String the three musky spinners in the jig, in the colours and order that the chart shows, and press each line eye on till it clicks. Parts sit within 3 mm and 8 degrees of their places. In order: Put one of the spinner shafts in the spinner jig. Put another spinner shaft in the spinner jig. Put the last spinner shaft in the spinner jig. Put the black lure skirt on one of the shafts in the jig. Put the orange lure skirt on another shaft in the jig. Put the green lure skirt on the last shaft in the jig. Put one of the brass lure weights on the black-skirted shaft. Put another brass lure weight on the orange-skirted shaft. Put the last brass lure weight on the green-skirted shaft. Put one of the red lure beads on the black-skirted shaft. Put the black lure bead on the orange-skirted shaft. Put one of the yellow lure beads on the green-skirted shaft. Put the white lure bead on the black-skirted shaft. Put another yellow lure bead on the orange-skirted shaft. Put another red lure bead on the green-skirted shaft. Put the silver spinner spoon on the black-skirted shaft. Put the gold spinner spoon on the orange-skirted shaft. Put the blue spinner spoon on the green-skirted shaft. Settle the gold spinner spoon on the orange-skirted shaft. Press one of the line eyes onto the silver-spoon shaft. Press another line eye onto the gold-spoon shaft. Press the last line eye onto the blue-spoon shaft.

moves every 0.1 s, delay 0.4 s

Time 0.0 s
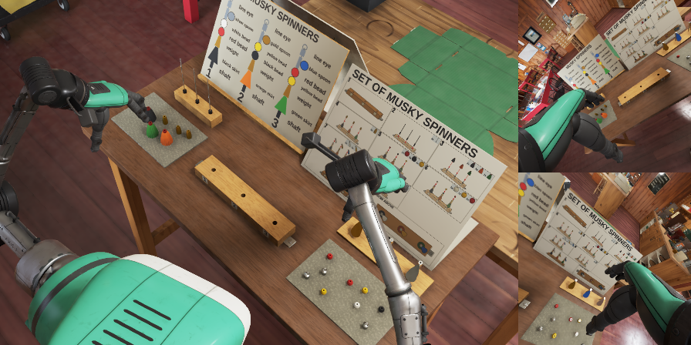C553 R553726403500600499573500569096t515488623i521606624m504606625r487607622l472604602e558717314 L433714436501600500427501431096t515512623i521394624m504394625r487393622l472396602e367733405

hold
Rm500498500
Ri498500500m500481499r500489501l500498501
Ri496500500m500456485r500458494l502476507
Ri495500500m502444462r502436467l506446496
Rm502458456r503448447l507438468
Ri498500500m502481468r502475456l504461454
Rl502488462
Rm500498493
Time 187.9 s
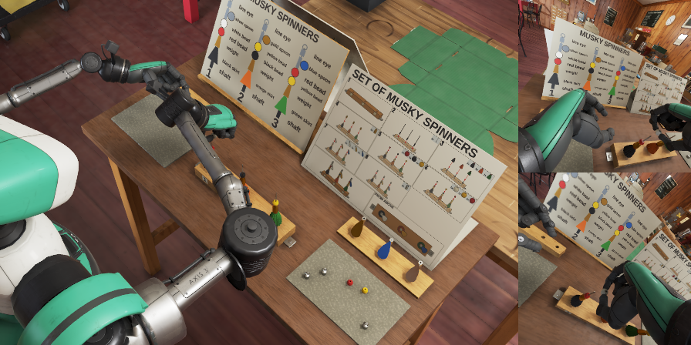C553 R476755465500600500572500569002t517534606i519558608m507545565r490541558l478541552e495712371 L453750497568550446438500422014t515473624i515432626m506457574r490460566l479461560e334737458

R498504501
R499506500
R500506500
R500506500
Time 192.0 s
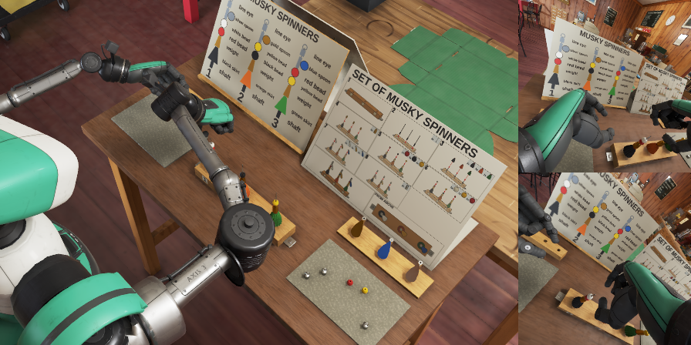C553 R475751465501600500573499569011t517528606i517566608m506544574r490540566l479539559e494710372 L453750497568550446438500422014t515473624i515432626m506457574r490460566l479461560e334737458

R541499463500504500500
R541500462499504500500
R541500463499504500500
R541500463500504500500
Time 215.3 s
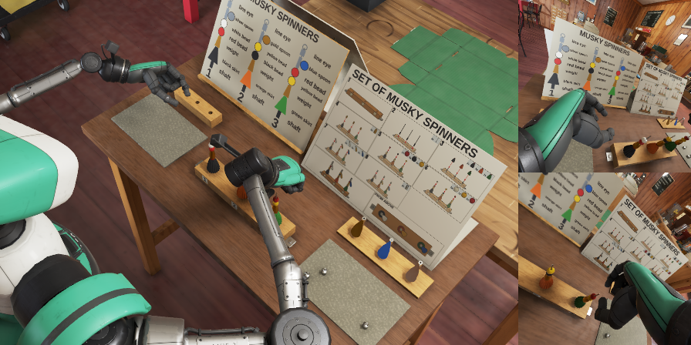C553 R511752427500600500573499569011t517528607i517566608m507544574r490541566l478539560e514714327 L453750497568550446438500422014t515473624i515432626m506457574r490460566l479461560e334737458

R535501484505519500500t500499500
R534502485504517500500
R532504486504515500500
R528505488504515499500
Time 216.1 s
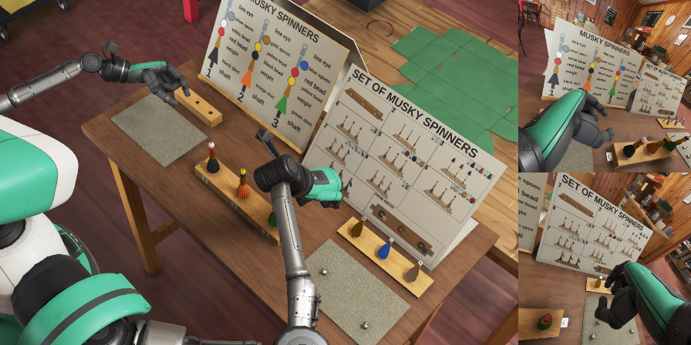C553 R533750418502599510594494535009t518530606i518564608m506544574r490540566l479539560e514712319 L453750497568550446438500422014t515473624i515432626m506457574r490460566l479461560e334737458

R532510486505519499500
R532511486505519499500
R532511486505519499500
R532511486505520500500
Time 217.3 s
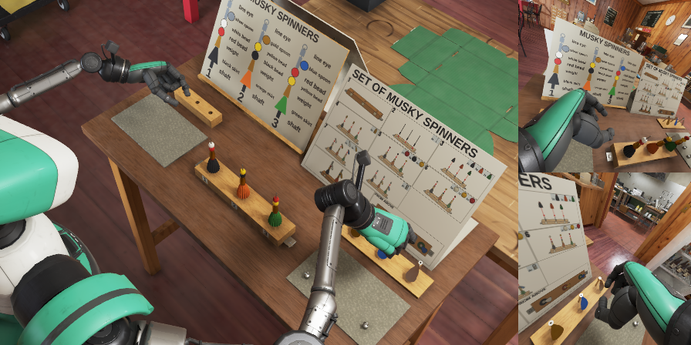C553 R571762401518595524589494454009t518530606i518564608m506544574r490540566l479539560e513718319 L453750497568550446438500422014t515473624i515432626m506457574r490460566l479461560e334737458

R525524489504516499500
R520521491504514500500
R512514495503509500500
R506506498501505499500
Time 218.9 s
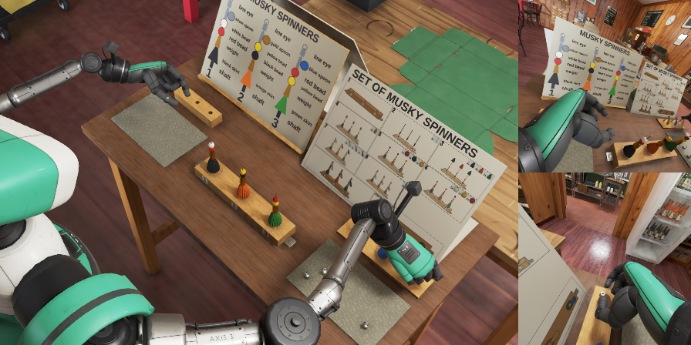C553 R590782396529593524563500423009t518530606i518564608m506544574r490540566l479539560e511723335 L453750497568550446438500422014t515473624i515432626m506457574r490460566l479461560e334737458

Rt500502501i500497500
Rt500505501i501494500
hold
Ri501494500
Rt500497499i500494499
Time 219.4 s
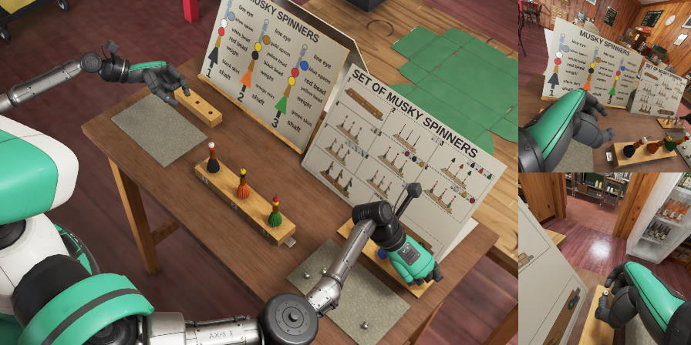C553 R591784396529593524564500423009t518530606i518564608m506544574r490540566l479539560e510723337 L453750497568550446438500422014t515473624i515432626m506457574r490460566l479461560e334737458

Rt500497499i500494499
Ri501495499
Rt500502499i500499499m500500499r500500499
Rt501505498i501498498m500500497r500500497l500500498
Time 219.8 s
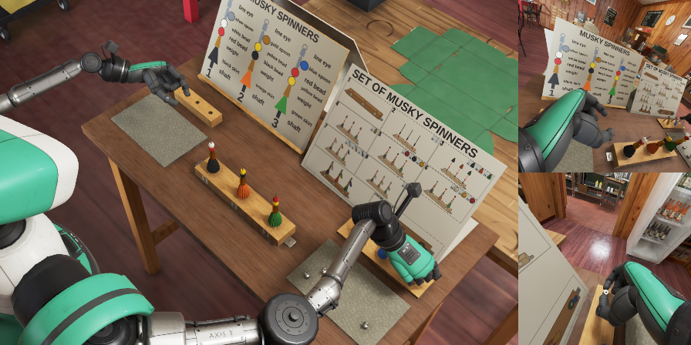C553 R590784396529593524564500423002t517534607i519557608m506544574r490540566l479539560e510723337 L453750497568550446438500422014t515473624i515432626m506457574r490460566l479461560e334737458

Rl501500497
Rt500504499i500496498m500500497r500500497
Rt500503499i501495498m500500497r500500497l501500497
Rm500500497r500500497
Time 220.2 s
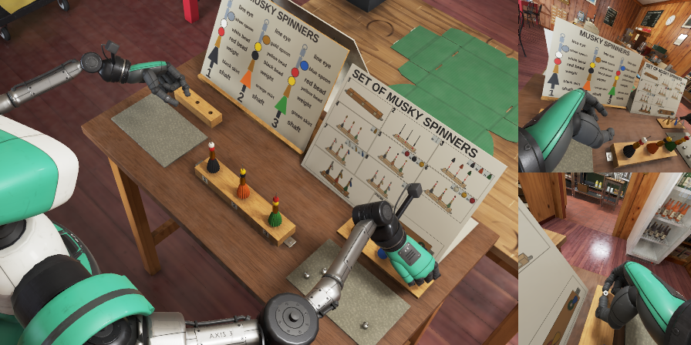C553 R591784396529593524563500423002t517532606i519554608m506544574r490540566l479539560e510723337 L453750497568550446438500422014t515473624i515432626m506457574r490460566l479461560e334737458

Rt500503499m500500497r500500497l500500498
Rm500500497r500500497l500500498
R500499500
R499494499i500495497m500500497r500501497l500501498
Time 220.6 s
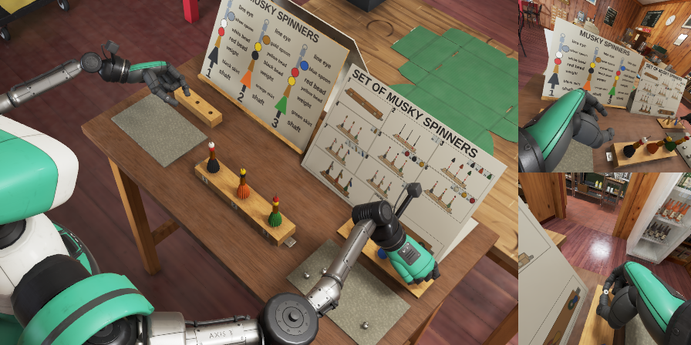C553 R591784396529593524563500423000t518534606i519554608m507544570r490540562l479539556e510723337 L453750497568550446438500422014t515473624i515432626m506457574r490460566l479461560e334737458

R499487499
R498476497m500500497
R496468497m500501498r500501499l500501499
R491467500500499500500
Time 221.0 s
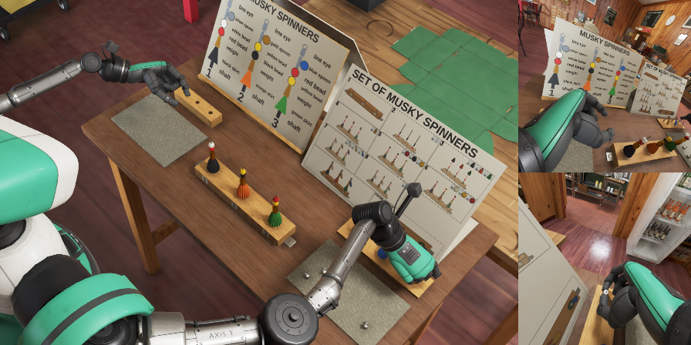C553 R590783396529593524563500423000t517535606i520553608m507544566r490540559l479539554e510723337 L453750497568550446438500422014t515473624i515432626m506457574r490460566l479461560e334737458

R486472505500498501500
R479478511499495501500r499501499l500501499
R472481516498493500500
R464481521498491500500
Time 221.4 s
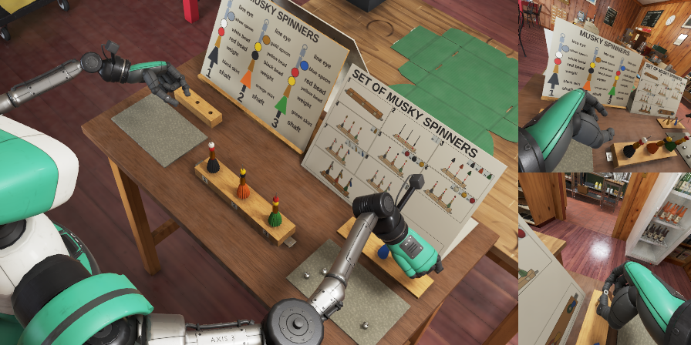C553 R589773395529593524564500423000t517535606i519553608m507544563r490541557l479540552e512720333 L453750497568550446438500422014t515473624i515432626m506457574r490460566l479461560e334737458

R459479524498490500500
R457478525497489500500
R456478526497489501500
R456478527497489501500e500489510
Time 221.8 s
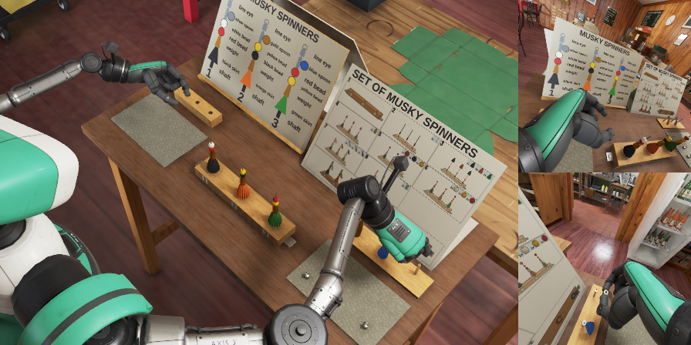C553 R580764400527593524569499428000t517535606i519553608m507545563r490542556l478542551e513717330 L453750497568550446438500422014t515473624i515432626m506457574r490460566l479461560e334737458

R456479527498489501500e500486512
R456479526498489500500e500482514
R455480526497489500500e499480517
R454483526497489501500e497481520
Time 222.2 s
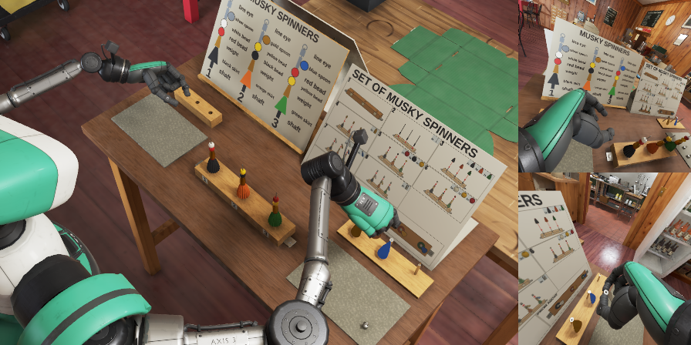C553 R562755411523594525579497439000t517535606i519553608m507545563r490542556l478542551e514715330 L453750497568550446438500422014t515473624i515432626m506457574r490460566l479461560e334737458

R454486527498489501500e495482522
R453490527498489501500
R452494527497489500500e492488525
R452497527497489500500e490487527
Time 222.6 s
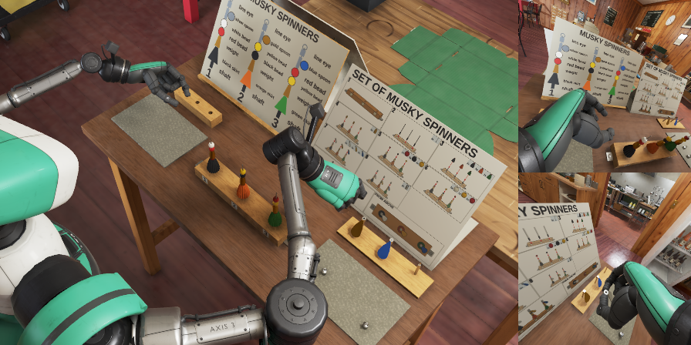C553 R544747422520595525588494452000t517535606i519553608m507545563r490542556l478542551e514708336 L453750497568550446438500422014t515473624i515432626m506457574r490460566l479461560e334737458

R452498527498490500500e488490528
R452499527498490501500
R452500526498489501500e484492529
R452500526498489500500e482488529
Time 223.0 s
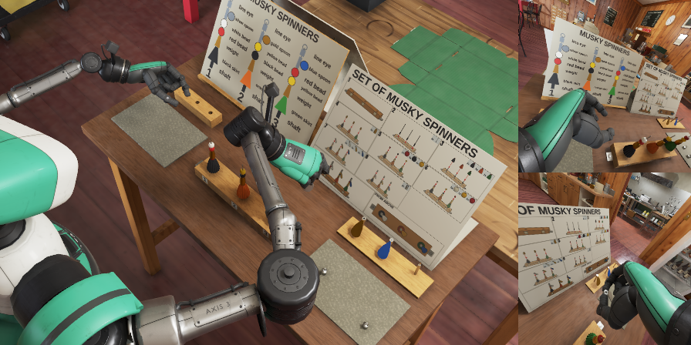C553 R525744433516596524594493467000t517535606i519553608m507545563r490542556l478542551e511702345 L453750497568550446438500422014t515473624i515432626m506457574r490460566l479461560e334737458

R452499527498489500500e480491529
R452500527497489501500e478496529
R453499526498489501500
R460502522498490500500
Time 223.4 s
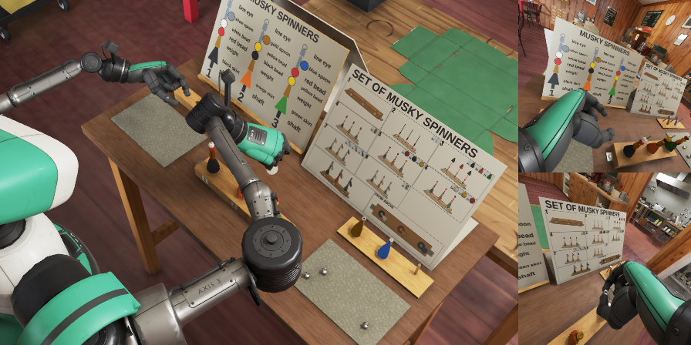C553 R505744445512597523598493481000t517535606i519553608m507545563r490542556l478542551e506698357 L453750497568550446438500422014t515473624i515432626m506457574r490460566l479461560e334737458

R468507518498491500500
R475518517499491500500
R478528517499492500500
R484528514499493500500
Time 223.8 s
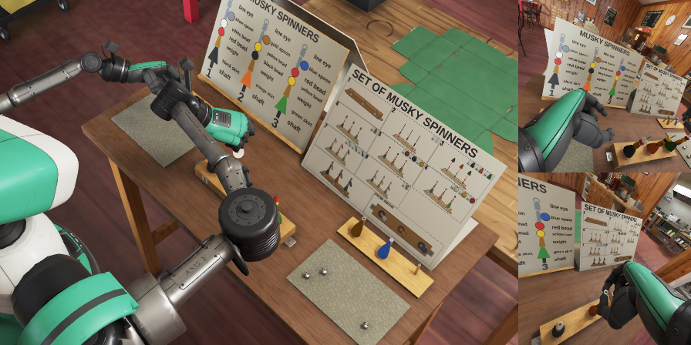C553 R486744456508597521600493497000t517535606i519553608m507545563r490542556l478542551e497696369 L453750497568550446438500422014t515473624i515432626m506457574r490460566l479461560e334737458

R490521509499495500500e493516506
R497510504e498513502
hold
hold
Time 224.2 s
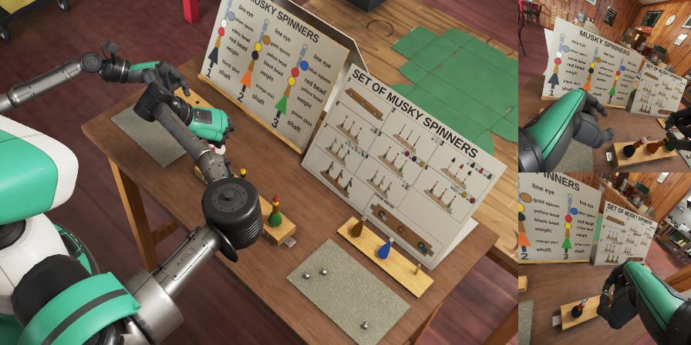C553 R475752463505598519599493509000t517535606i519553608m507545563r490542556l478542551e490698377 L453750497568550446438500422014t515473624i515432626m506457574r490460566l479461560e334737458

hold
hold
hold
R499500501500501500500
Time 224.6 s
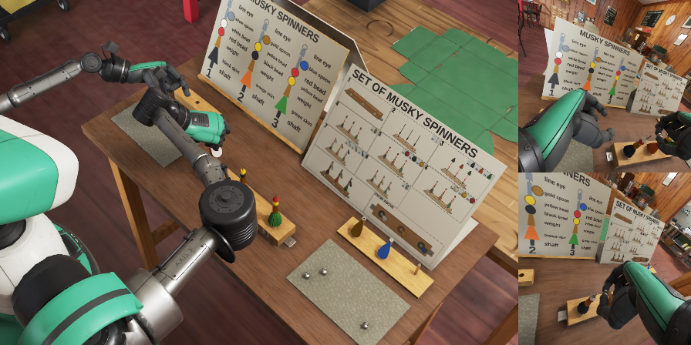C553 R474756465505598519599493512000t517535606i519553608m507545563r490542556l478542551e488703378 L453750497568550446438500422014t515473624i515432626m506457574r490460566l479461560e334737458

R499501502500503500500
R499502504500505500500
R499502505501506500500
R499502505501506500500
R500502504500504500500
R500503502500502500500
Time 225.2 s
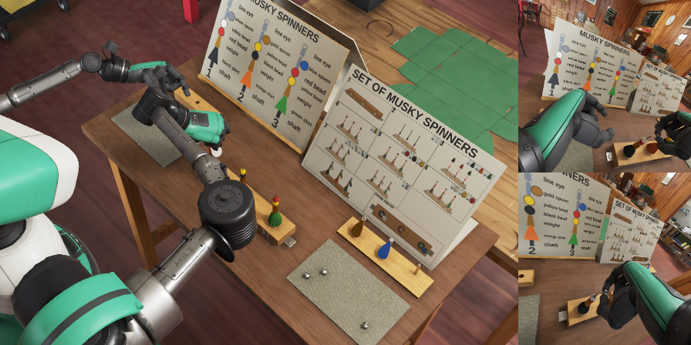C553 R474756465505598519599493510000t517535606i519553608m507545563r490542556l478542551e487703379 L453750497568550446438500422014t515473624i515432626m506457574r490460566l479461560e334737458

R500505500500501500500
R500506500
R500506500
R500505500
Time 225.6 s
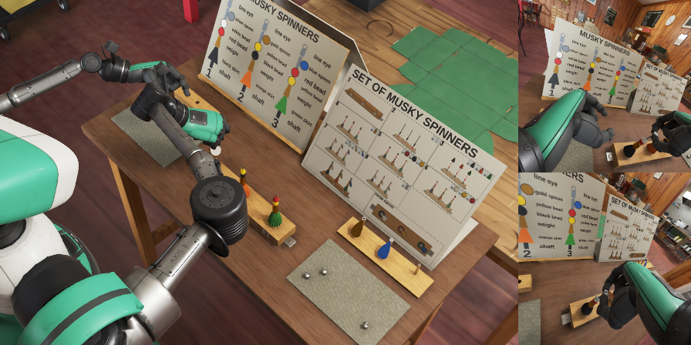C553 R473757467507598519600493502000t517535606i519553608m507545563r490542556l478542551e484704382 L453750497568550446438500422014t515473624i515432626m506457574r490460566l479461560e334737458

R500505499
R500506500
R500506500
R500505500
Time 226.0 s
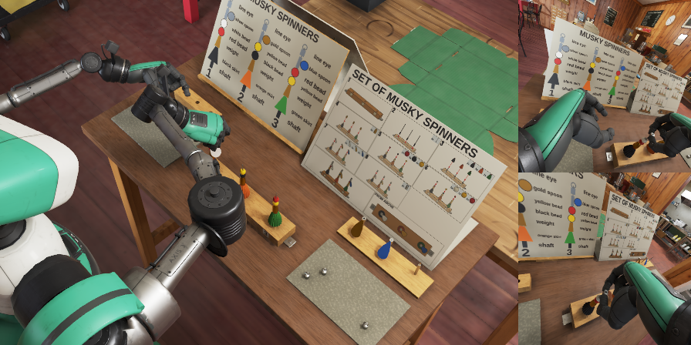C553 R473759467507598519600493502000t517535606i519553608m507545563r490542556l478542551e483705382 L453750497568550446438500422014t515473624i515432626m506457574r490460566l479461560e334737458

R500505500
R500504500t500502499i500498499
Rt500500501i500499500
Rt500499500i500501500
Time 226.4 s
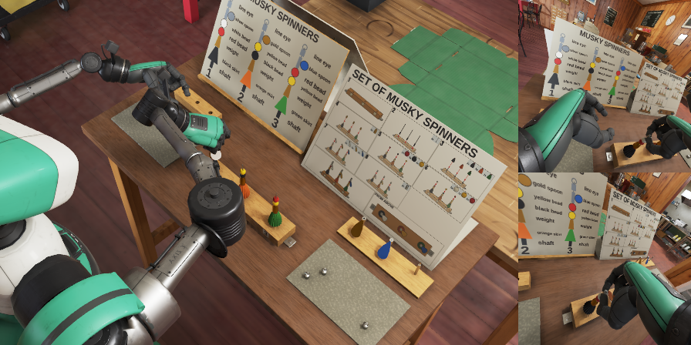C553 R473762467507598519600493502000t517535606i519553608m507545563r490542556l478542551e483706382 L453750497568550446438500422014t515473624i515432626m506457574r490460566l479461560e334737458

Rt500498500i500502500
Rt500497500i500503500
Rt500497501i500503500
Rt500494500i499509500m500499504r500500503l500499503
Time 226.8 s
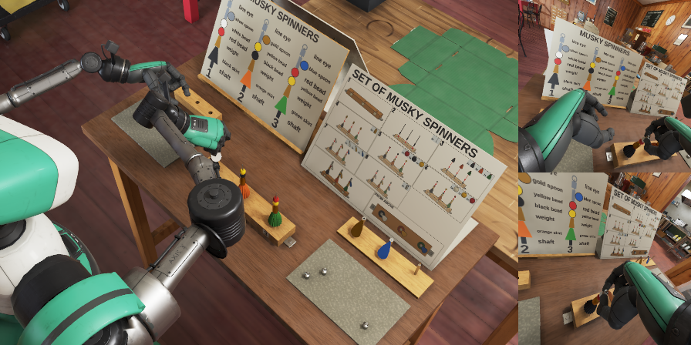C553 R473763467507598519600493502000t517534606i519554608m507545563r490542556l478542551e483707382 L453750497568550446438500422014t515473624i515432626m506457574r490460566l479461560e334737458

Rt500497499m500498507r500499504
Rt500500499m500498508r501497505l501498506
Rm500500506r500499505
Rm500501504r500499504l500500503
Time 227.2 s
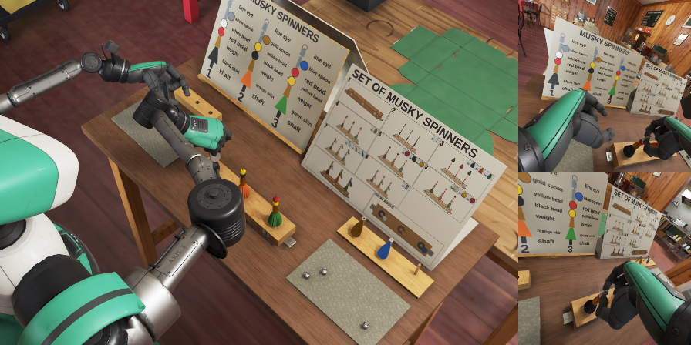C553 R473764467507598519600493502004t517531607i519557608m507545563r490542556l478542551e483707382 L453750497568550446438500422014t515473624i515432626m506457574r490460566l479461560e334737458

Rm500501503r500501503l500500502
Rr500500502l500500502
Ri500499500r500500502
hold
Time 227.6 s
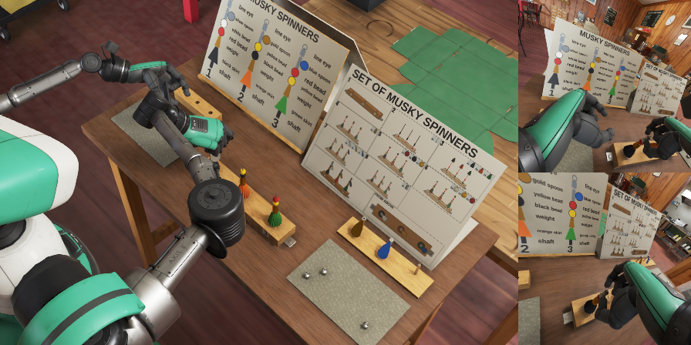C553 R473764467507598519600493502009t517529606i518565608m507543571r490540562l479539556e483707382 L453750497568550446438500422014t515473624i515432626m506457574r490460566l479461560e334737458

R500495499
R500488499
R500477500
R501467500
R504468498500501500500
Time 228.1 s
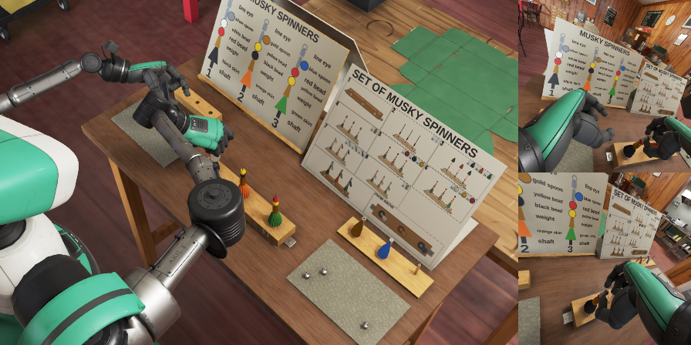C553 R473763467507598519600493502009t517530606i518564608m507544574r490540566l478539559e483707382 L453750497568550446438500422014t515473624i515432626m506457574r490460566l479461560e334737458

R509477495500502500500
R516488491501504501500
R525495487502507500500
R535499483502509500500
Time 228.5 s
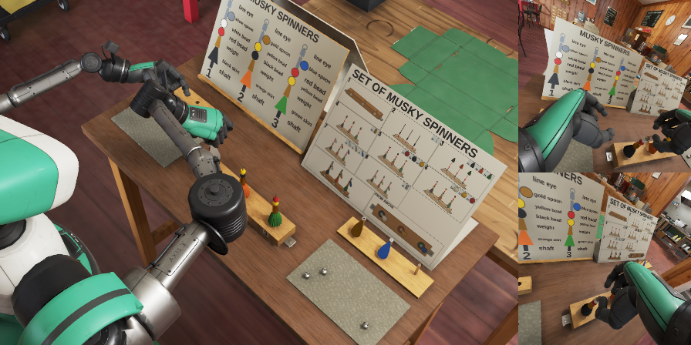C553 R474753467507598519600493502009t517530606i518564608m507544574r490540566l478539559e483703382 L453750497568550446438500422014t515473624i515432626m506457574r490460566l479461560e334737458

R543500479502511500500
R548500476503512500500e525504477
R549500475503513500500
R549500475503513500500
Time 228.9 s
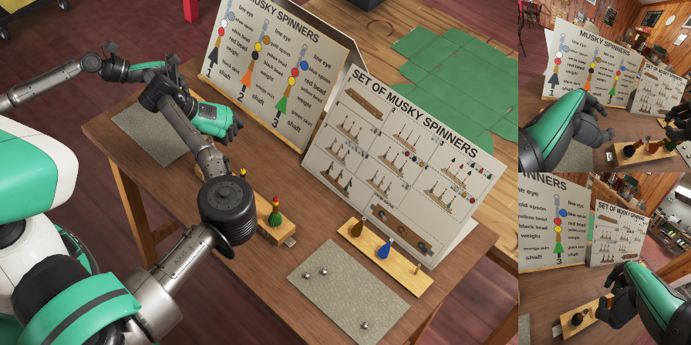C553 R481749463508598520600493494009t517530606i518564608m507544574r490540566l478539559e488699379 L453750497568550446438500422014t515473624i515432626m506457574r490460566l479461560e334737458

R549500475503513499500
R549500475503513499500
R548500476503512500500
R549499476503512500500
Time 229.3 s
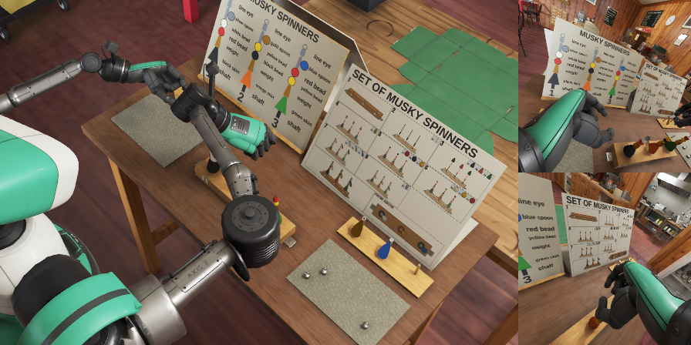C553 R501749453512597523597494477009t517530606i518564608m507544574r490540566l478539559e497700369 L453750497568550446438500422014t515473624i515432626m506457574r490460566l479461560e334737458

R549499475502513500500
R545500477502513500500
R539502480503512499500
R533506484503511499500
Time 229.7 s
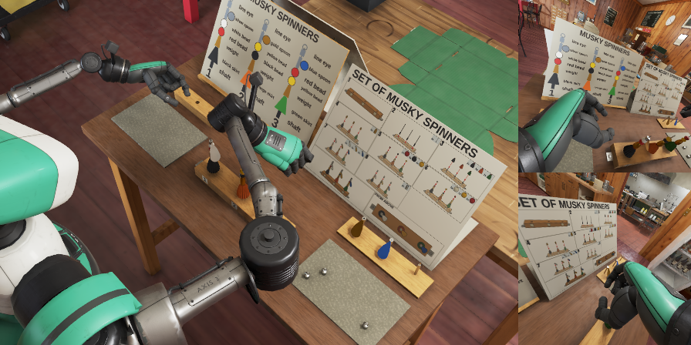C553 R521749443516596525592495460009t517530606i518564608m507544574r490540566l478539559e505701359 L453750497568550446438500422014t515473624i515432626m506457574r490460566l479461560e334737458

R530513485502509499500
R524518488501507500500
R517520491501506500500
R513521493502507500500
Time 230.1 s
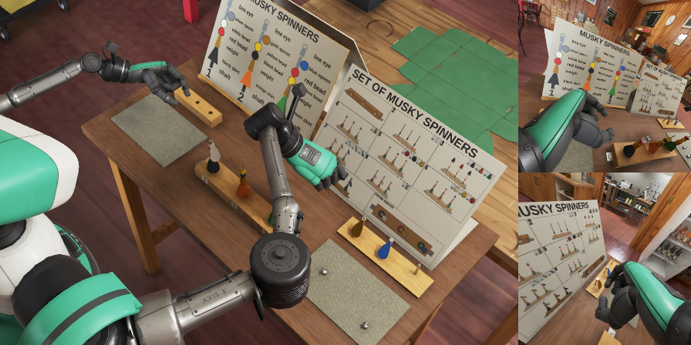C553 R539750434521594525583496444009t517530606i518564608m507544574r490540566l478539559e509701352 L453750497568550446438500422014t515473624i515432626m506457574r490460566l479461560e334737458

R514525493502507499500
R518531491502509499500
R524536488503510500500
R524533487503510500500
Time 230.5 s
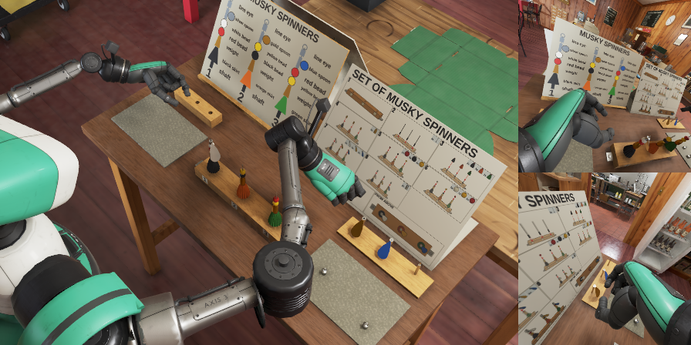C553 R548757429524594525577497436009t517530606i518564608m507544574r490540566l478539559e510704350 L453750497568550446438500422014t515473624i515432626m506457574r490460566l479461560e334737458

R519524490502507500500
R511513494501504500500
hold
hold
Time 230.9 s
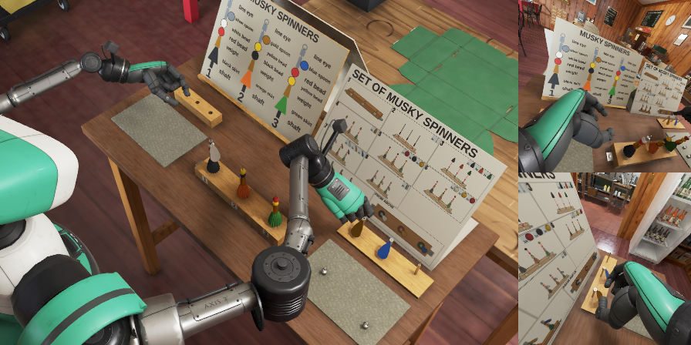C553 R556770425527593525568500426009t517530606i518564608m507544574r490540566l478539559e509710350 L453750497568550446438500422014t515473624i515432626m506457574r490460566l479461560e334737458

hold
hold
R501505501
R503511503
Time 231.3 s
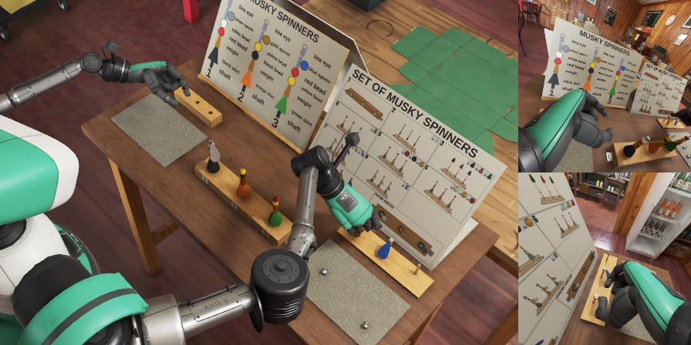C553 R560775423528593524564501423009t517530606i518564608m507544574r490540566l478539559e508713351 L453750497568550446438500422014t515473624i515432626m506457574r490460566l479461560e334737458

R504518504
R505519504
R504515504
R503510503
hold
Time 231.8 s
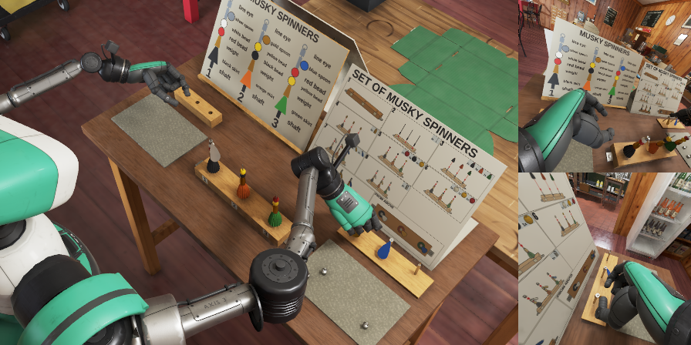C553 R561777423528593524564501423009t517530606i518564608m507544574r490540566l478539559e507714352 L453750497568550446438500422014t515473624i515432626m506457574r490460566l479461560e334737458

hold
hold
Rt500505500i500495500
hold
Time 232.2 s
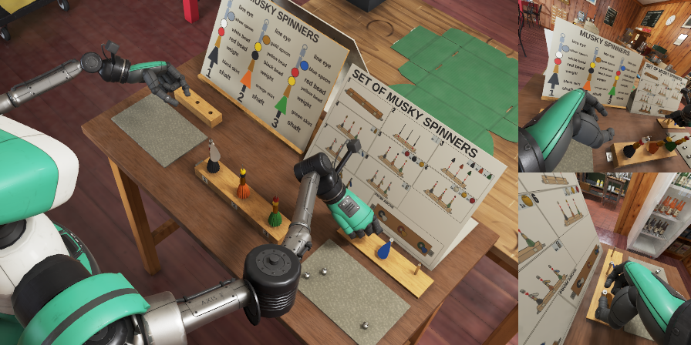C553 R562784425528593524564501423009t517530606i518564608m507544574r490540566l478539559e505717356 L453750497568550446438500422014t515473624i515432626m506457574r490460566l479461560e334737458

Ri500495500
Ri501495500
Rt500501500i500495500
Rt501502500i501495500
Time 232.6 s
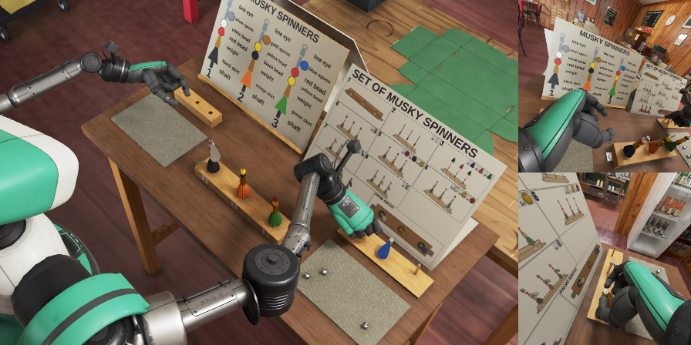C553 R562784425528593524564501423006t517532606i518562608m507544574r490540566l478539559e505717356 L453750497568550446438500422014t515473624i515432626m506457574r490460566l479461560e334737458

Rt500499499i500499499
Rt501501498i501498497m500500499r500500499l501500499
Rt501503498i501496497m500500497r500500497l501500497
hold
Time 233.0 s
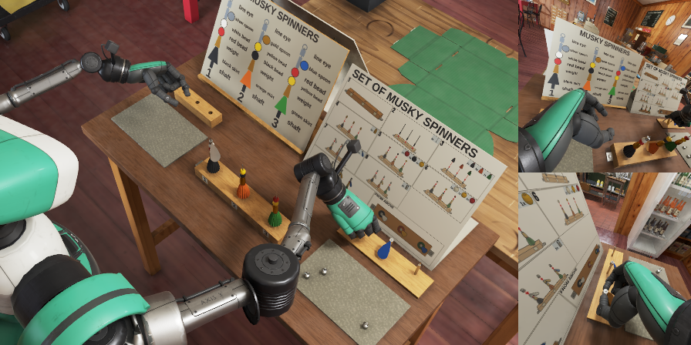C553 R562784425528593524564501423001t517534607i518556609m507544574r490540566l478539559e505717356 L453750497568550446438500422014t515473624i515432626m506457574r490460566l479461560e334737458

Rt500504499m500500497r500500497
Ri500496499m500500497r500500497l500500498
Rt500505498m500500497l500500498
Rm500500497r500500497l500501498
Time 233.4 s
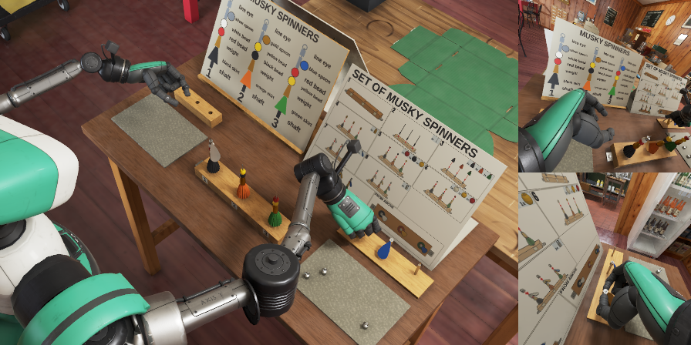C553 R562784425528593524564501423000t518535606i519555607m507544572r490540564l479540557e505717356 L453750497568550446438500422014t515473624i515432626m506457574r490460566l479461560e334737458

Ri501495498m500500497r500501497l501501498
R500497499
R499491499t501503499i501496498m500500497r500501498l500501498
R498481498t500502500i500498499m500501499r499502499l500500499
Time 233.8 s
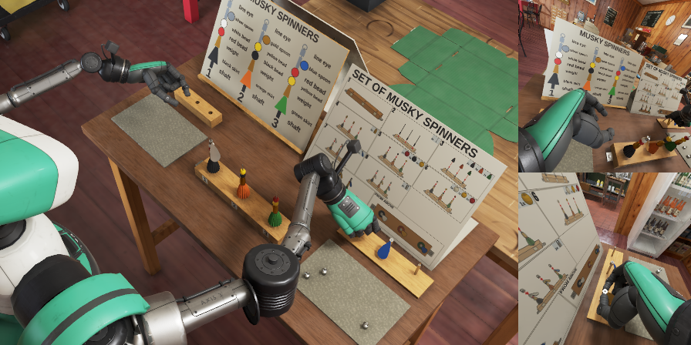C553 R562784425528593524564501423000t517535606i519555608m507544569r490540561l479540555e505717356 L453750497568550446438500422014t515473624i515432626m506457574r490460566l479461560e334737458

R497472497r499501501l500500501
R495467497m500500502
R493468499500499500500r500500502
R490471501499495500500
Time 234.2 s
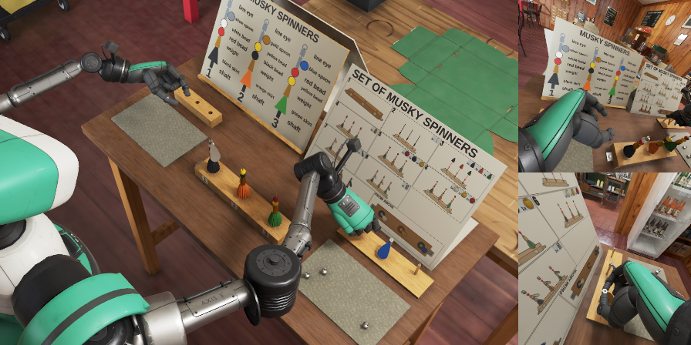C553 R562781425528593524564501423000t517535606i519554608m507544565r490541558l479541552e505717355 L453750497568550446438500422014t515473624i515432626m506457574r490460566l479461560e334737458

R487474502498491500500
R482472505497487500500l500499501
R477468506496484500500m500500501
R472464508497482499500e505486488
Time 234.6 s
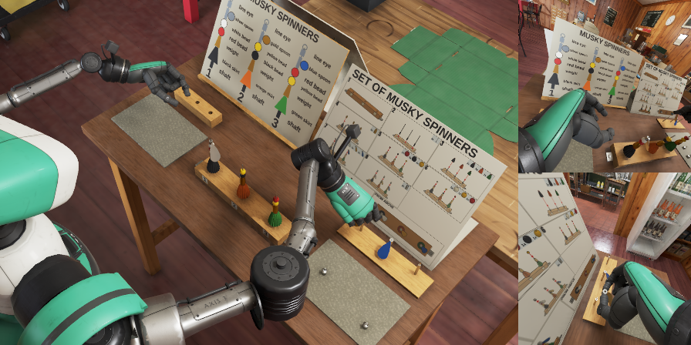C553 R560769424528593525565500424000t517535607i519555608m507544567r490542559l479541554e508711351 L453750497568550446438500422014t515473624i515432626m506457574r490460566l479461560e334737458

R468465509497481499500t501503498i501497498
R467471509497481500500i501496498l501500499
R467479508496483500500t501504498m500500499r500500499l501501499
R466485509497483500500m500500498r500500498l501501498
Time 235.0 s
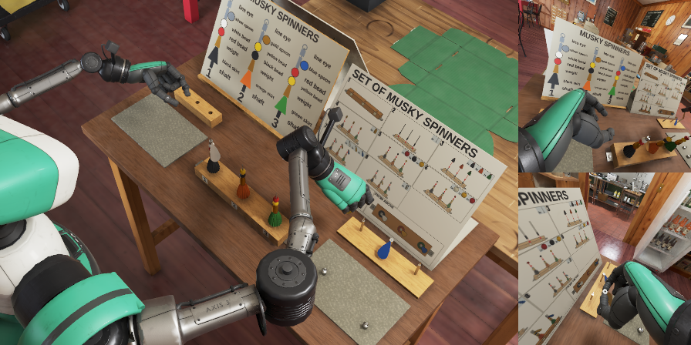C553 R552756426524594526578497438000t517535607i519555608m507544567r490542560l478540555e511705346 L453750497568550446438500422014t515473624i515432626m506457574r490460566l479461560e334737458

R463490510497482500500t500503499i500497498l500501499
R460494510497482500500i500498499r500500499
R457497510496482500500t500502499m500500501r500500501l500500501
R455498510496481500500t501502499
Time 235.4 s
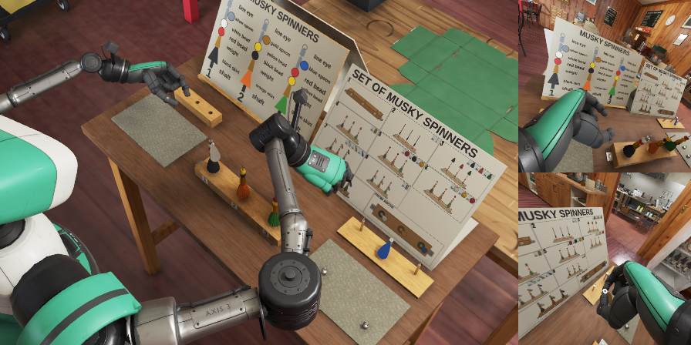C553 R538746430518595527591494460000t517535606i519554608m507544567r490542559l479540554e512700342 L453750497568550446438500422014t515473624i515432626m506457574r490460566l479461560e334737458

R454500511497481500500m500500502r500500502
R457501510497482500500
R461501509497483500500
R468503508497484500500
